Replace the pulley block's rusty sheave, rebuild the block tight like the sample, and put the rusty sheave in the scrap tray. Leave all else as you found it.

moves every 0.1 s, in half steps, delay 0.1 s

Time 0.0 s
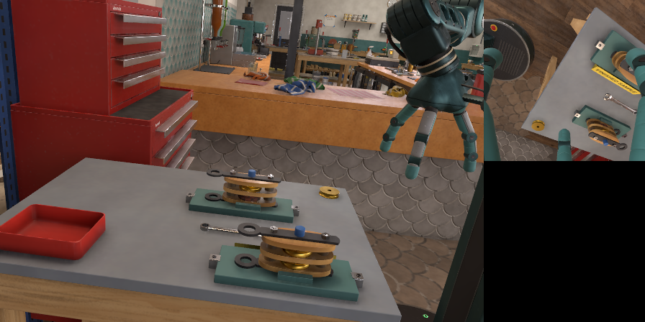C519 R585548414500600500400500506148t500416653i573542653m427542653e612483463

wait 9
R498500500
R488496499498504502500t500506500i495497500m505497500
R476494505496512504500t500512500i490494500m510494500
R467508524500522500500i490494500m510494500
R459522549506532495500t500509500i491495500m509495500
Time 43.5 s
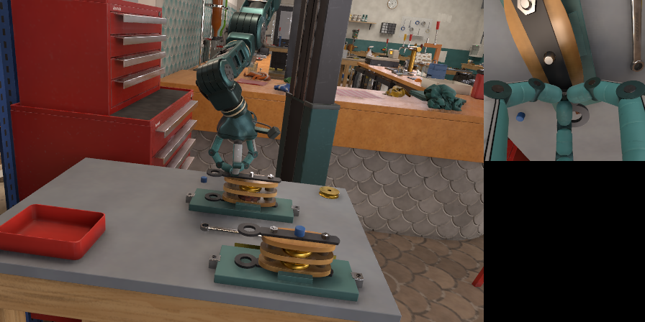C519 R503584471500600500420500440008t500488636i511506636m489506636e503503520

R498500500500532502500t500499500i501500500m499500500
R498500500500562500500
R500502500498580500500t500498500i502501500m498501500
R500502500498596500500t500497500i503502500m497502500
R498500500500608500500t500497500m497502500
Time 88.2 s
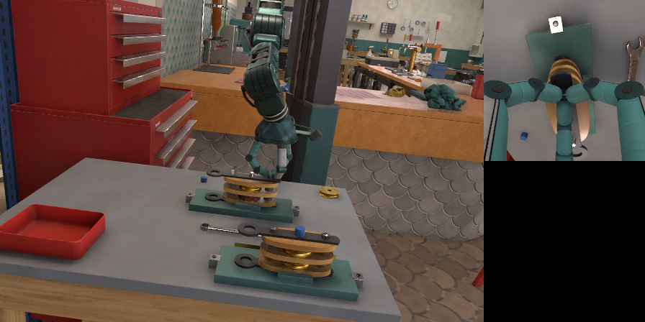C519 R526584469501600500431500428008t500488636i510506636m489506636e517502517

R498500500t500500499i499500500m501500500
R498500500500516502500t500499500i501500500m499500500
R498500500500544502500t500498500i502501500m498501500
R500500500500562500500t500497500i503502500m497502500
R498500502500574500500t500497500i503502500m497502500
R498502500500592500500t500497500i504502500m497502500
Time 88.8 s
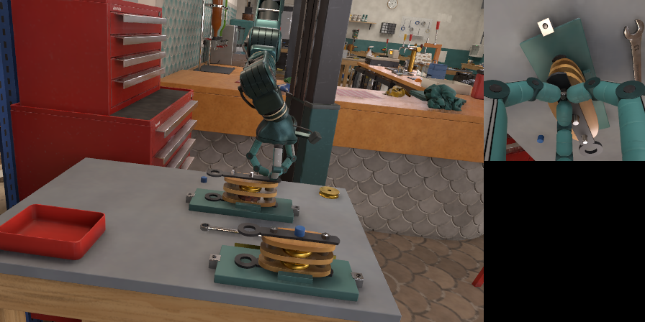C519 R526584469500600500414500449011t500486636i511507636m488507636e516512524

R500502502498606500500
R502500502498612500500
R500500502500614500500
R500498500500614498500
R500500502498614500500
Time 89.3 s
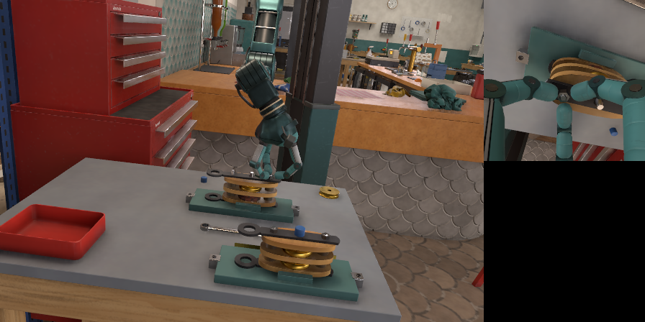C519 R525584469500600501413499549018t500483636i515509636m485509636e517531544

R502500502500614500500
R502500500500600500500
R502500498498558500500
R502500500498520500500
hold
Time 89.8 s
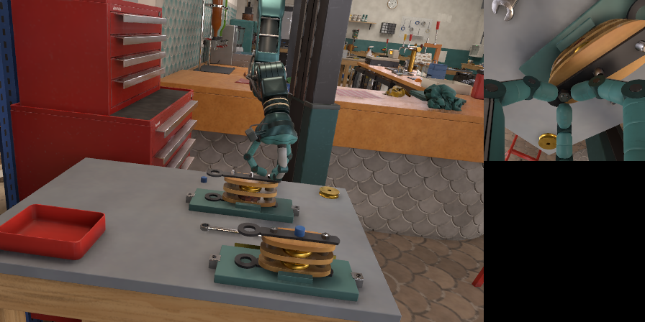C519 R526584469500600500472500596018t500483636i515509636m485509636e521536551

hold
hold
hold
R500500502
R500502502
hold
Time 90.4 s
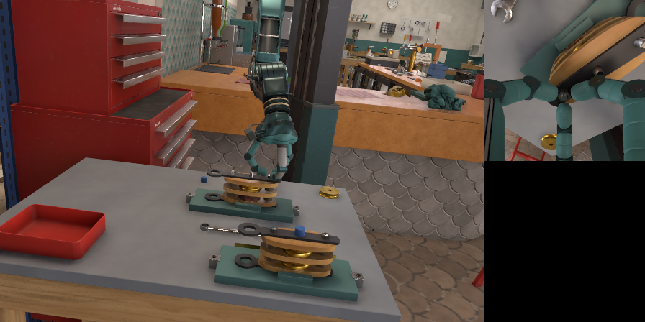C519 R526584469500600500473500596018t500483636i515509636m485509636e521536552

hold
hold
Rt500504500i497498500m503498500
Rt500505500i496498500m504498500
R500502500500496500500
R500502500500482500500t500502499i497498498m503498498
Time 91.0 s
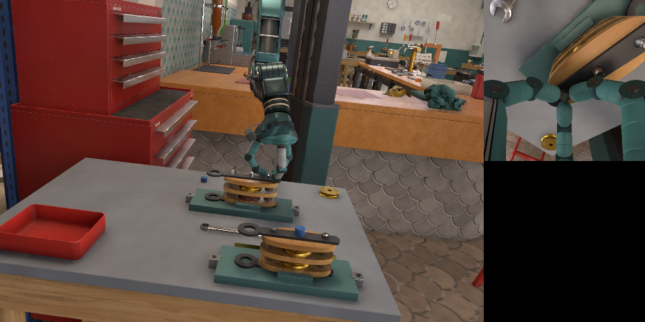C519 R526584469500600500473500596012t500486636i513507636m487507636e521536552

R500500500502444500500t500506496i491495493m509495493
R498500502502410500500t500503498i495497496m505497496
R498500500500392500500t500502499i497498498m503498499
R498500500500388500500t500503499i496498498
R498500500500388500500t500503498m504498497
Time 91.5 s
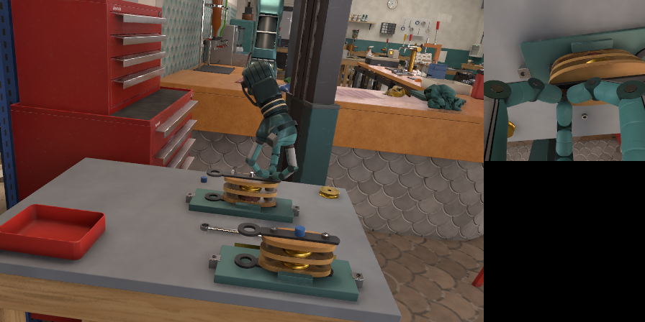C519 R526584469499600500419499558009t500487635i511506635m489506635e518533546

R498502500500388498500t500504498i495497497m505497497
R498502500500388498500t500504497i494496496m505497496
R500502500502392500500t500505497m506496496
R500500500502404502500i493496495
R500502500500416500500t500506496m507496495
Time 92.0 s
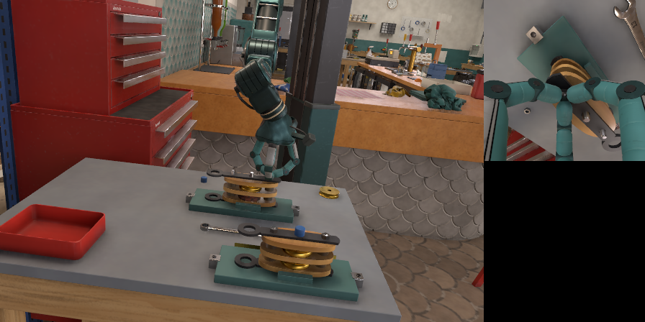C519 R526584469500600500407500463008t500488635i511506635m489506635e515518529

R500502500500430500500i492495494m508495494
R500500500500456500500t500507496i491494494
Rt500507495i491494493m509494493
Rt500507495i490494492m510494493
hold
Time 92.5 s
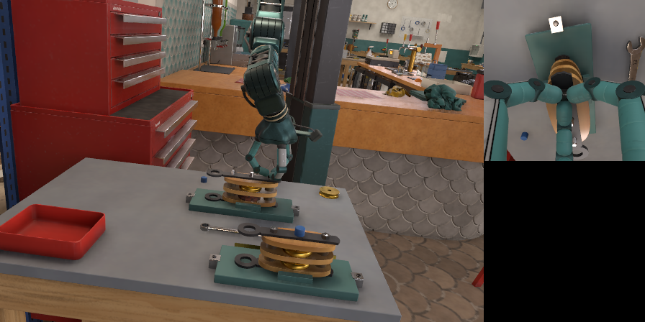C519 R526584469500600500430500428008t500488635i511506635m489506635e517504519

Rt500506496i492495494m508495494
Rt500502499i497498498m503498498
R498500500500506500500t500499500i501500500m499500500
R498500500500532500500t500498500i501501500m499501500
R498500500500560500500t500497500i502501500m498501500
R500500502500578500500t500497500i503502500m497502500
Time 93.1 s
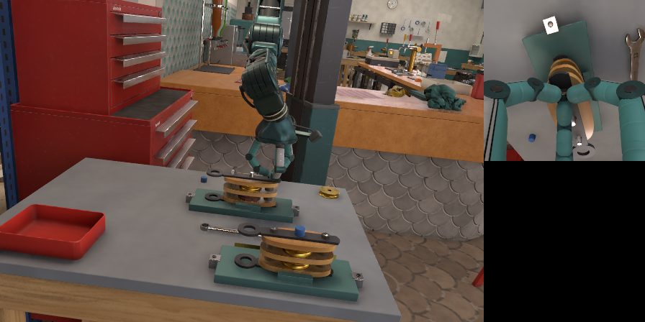C519 R526584469500600500420500440010t500486635i511506635m489507635e517508521

R500500502500596500500i503502500
R500500502500608500500t500498501m498501501
R500500502500614500500t500498501i502501501m498501501
R500500502500614500500
R500500502500614500500
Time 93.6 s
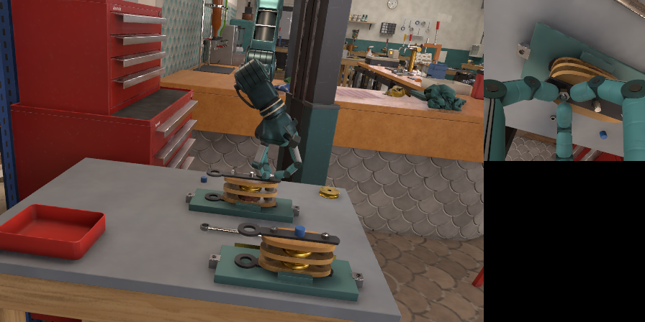C519 R525584469499600500404499528017t500483636i515508636m486508636e516526538

R500500502498614500500
R502500500498614500500
R502500500498604498500
R502498500498562498500
R502500500500522500500
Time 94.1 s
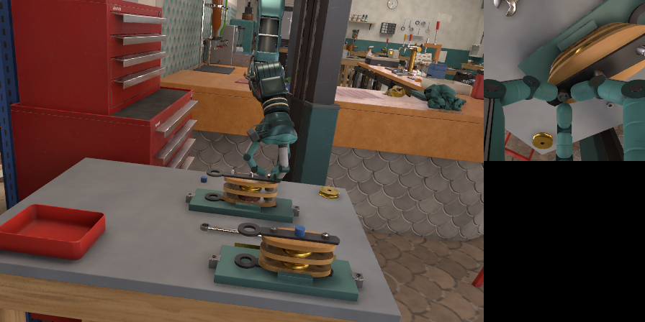C519 R526584469500600500469500595018t500482636i515509636m485509636e521535551

hold
hold
R500502502500502500500t500504500i497498500m503498500
R500502502t500505500i496498500m504498500
R500502502500496500500t500505500m504498500
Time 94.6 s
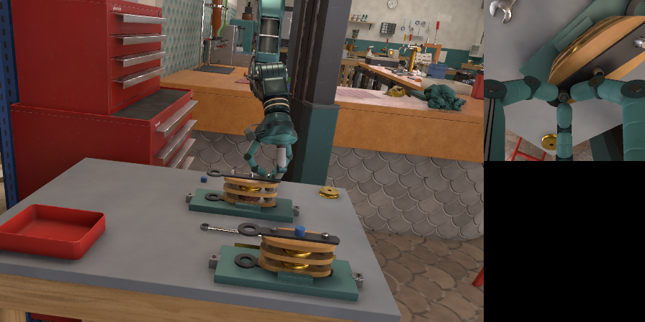C519 R525584469500600500474500597015t500484636i514508636m486508636e521536552

R500500500500480500500t500503499i496498498m504498498
R500500500502444500500t500504497i495497496m505497496
R498500500502410500500t500502498i497498497m503498497
R498502500500392500500t500503498i496498498m504498498
R498500500500388500500
